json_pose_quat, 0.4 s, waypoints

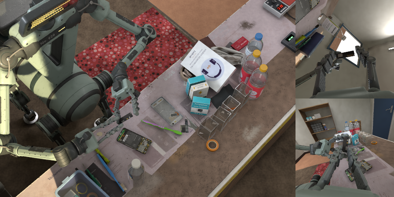R 590 -76 161, 14 99 -9, 89 -16 -42, 18. L 595 -22 157, 81 -57 14, 40 71 59, 71. Camera 1189 -553 1666, -34 37 -86, 71 71 2
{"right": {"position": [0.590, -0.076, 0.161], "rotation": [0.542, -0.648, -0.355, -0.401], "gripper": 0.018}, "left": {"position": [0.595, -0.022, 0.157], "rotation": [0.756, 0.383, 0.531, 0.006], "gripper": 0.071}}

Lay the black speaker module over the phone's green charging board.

{"right": {"gripper": 0.016}, "left": {"position": [0.594, -0.022, 0.156], "gripper": 0.058}}
